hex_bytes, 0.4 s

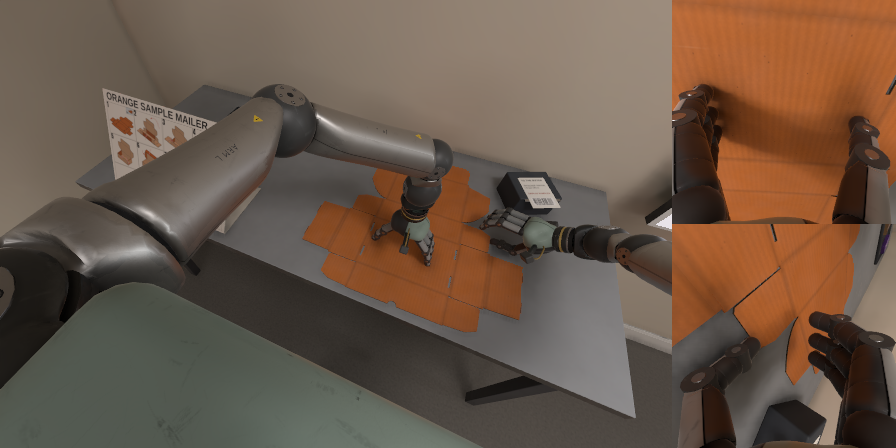R 426 653 439, -57 62 54, -45 -79 42, 49, tips 0 -34 144, 23 33 147, 0 33 147, -23 33 147. L 180 676 410, 1 100 1, -92 1 40, 126, tips 0 77 144, 23 -75 146, 0 -75 146, -23 -74 147. Base. Head 24 54. Camera 692, 0 81 58, 100 0 0

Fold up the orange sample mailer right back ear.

7FD82C7EF8008008009878008008008008008008008008008008008007F67FD80A8008008000E28007E07FC80081380280081C809800800800800800800800800
